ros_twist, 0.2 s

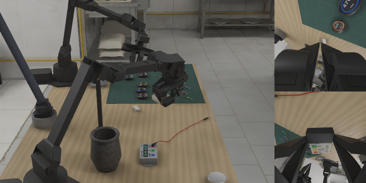R 481 -108 123, -7 43 -90, -84 -52 -18, 49. L 393 213 134, -25 -55 -80, 96 -1 -29, 4. Camera 226 -1339 720, 10 91 -41, 99 -12 -1

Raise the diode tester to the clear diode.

right_twist: {linear: {x: -0.098, y: 0.158, z: 0.059}, angular: {x: 0.11, y: -0.15, z: 0.68}}
right_gripper: {position: 0.039}
left_twist: {linear: {x: -0.009, y: -0.158, z: 0.073}, angular: {x: -0.63, y: 0.05, z: -0.32}}
left_gripper: {position: 0.000}
